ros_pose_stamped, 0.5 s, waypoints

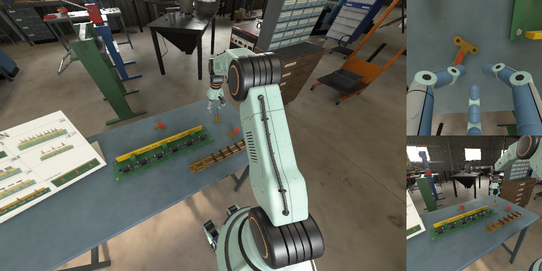R 572 -182 93, 0 1 -100, 56 83 0, 30, tips 0 -23 147, 20 11 147, -20 12 147. Base. Head -28 52. Camera 40 174 643, 54 -29 -79, -47 -88 0
pose: {position: {x: 0.5717, y: -0.1818, z: 0.0933}, orientation: {x: -0.292, y: -0.956, z: -0.002, w: 0.002}}
gripper: {position: 0.0299}
thumb: {thumb_x: 0.0000, thumb_y: -0.0230, thumb_z: 0.1470}
index: {index_x: 0.0199, index_y: 0.0114, index_z: 0.1468}
middle: {middle_x: -0.0198, middle_y: 0.0116, middle_z: 0.1465}
base: {forward: 0.0000, left: 0.0000, turn_left: 0.000}
head: {pan: -0.489, tilt: 0.907}

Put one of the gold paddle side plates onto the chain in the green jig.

pose: {position: {x: 0.5802, y: -0.2126, z: 0.0793}, orientation: {x: -0.346, y: -0.938, z: -0.002, w: -0.004}}
gripper: {position: 0.0302}
index: {index_x: 0.0202, index_y: 0.0115, index_z: 0.1469}
middle: {middle_x: -0.0196, middle_y: 0.0116, middle_z: 0.1466}
